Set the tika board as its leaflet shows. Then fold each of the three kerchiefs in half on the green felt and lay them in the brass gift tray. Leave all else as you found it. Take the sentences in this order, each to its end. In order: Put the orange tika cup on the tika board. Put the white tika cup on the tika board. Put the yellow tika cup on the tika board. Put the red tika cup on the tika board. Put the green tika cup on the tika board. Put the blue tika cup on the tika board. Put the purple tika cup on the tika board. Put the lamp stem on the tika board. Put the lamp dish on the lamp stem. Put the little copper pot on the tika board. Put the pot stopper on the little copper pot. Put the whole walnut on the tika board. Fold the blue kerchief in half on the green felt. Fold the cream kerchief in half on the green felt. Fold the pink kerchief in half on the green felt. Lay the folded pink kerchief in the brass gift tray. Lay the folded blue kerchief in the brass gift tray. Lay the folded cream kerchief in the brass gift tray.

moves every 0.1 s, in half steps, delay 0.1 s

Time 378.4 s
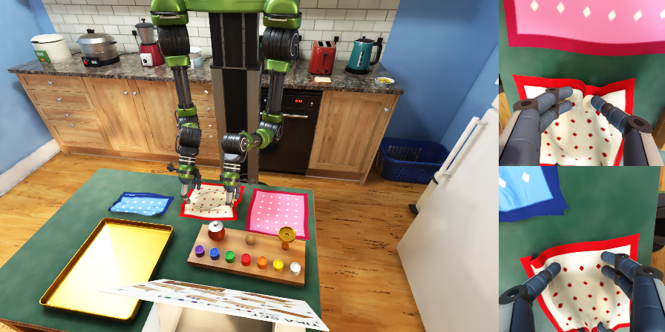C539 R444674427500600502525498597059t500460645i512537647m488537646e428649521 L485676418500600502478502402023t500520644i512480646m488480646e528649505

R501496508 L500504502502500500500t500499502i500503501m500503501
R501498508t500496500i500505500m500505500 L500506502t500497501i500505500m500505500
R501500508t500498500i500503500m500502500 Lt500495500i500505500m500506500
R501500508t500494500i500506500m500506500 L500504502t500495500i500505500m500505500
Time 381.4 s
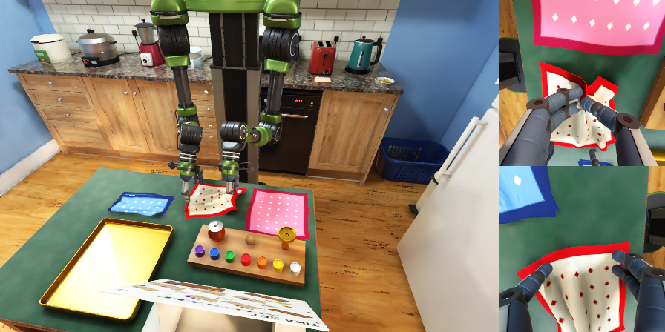C539 R444674430500600502525498597087t500447646i512552647m488552646e428649524 L484665420500600501481501402000t500505642i512493645m488494645e526649503

L499488504
hold
hold
hold
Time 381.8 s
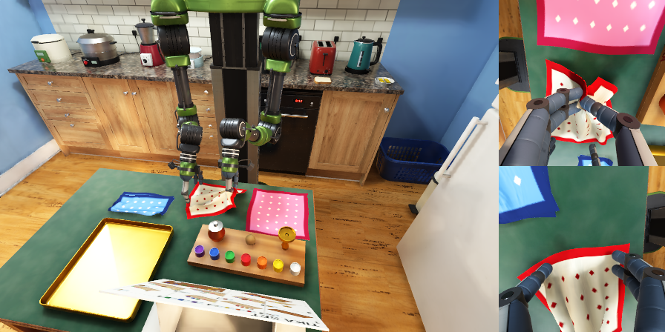C539 R444674430500600502525498597087t500447646i512552647m488552646e428649524 L484662420500600501482501402000t500505642i512493645m488494645e526648502

R500498498t500503500i500497500m500497500
R501498496t500505500i500496500m500495500
R501498494498498500500t500503500i500497500m500496500
R503498493t500504500i500496500m500496500 L500500502498500500500
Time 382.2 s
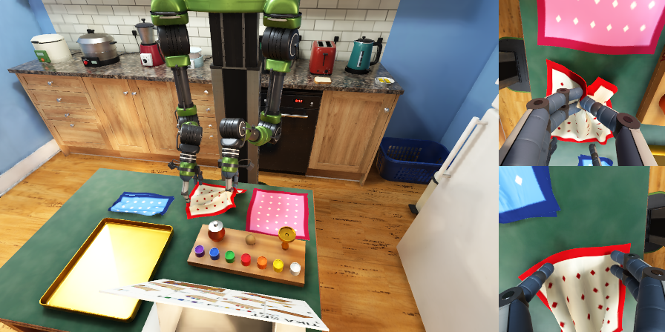C539 R444674430500600502525498597082t500450646i512549647m488549646e428649523 L484662420500600501482501402000t500505642i512493645m488494645e526648502

R501498494500498500500t500514499i500489500m500489500
R503498493500498500500t500505500i500495500m500494500
R501498496500498500500t500504500i500495500m500496500
R503500495500498500500t500504500i500496500m500496500
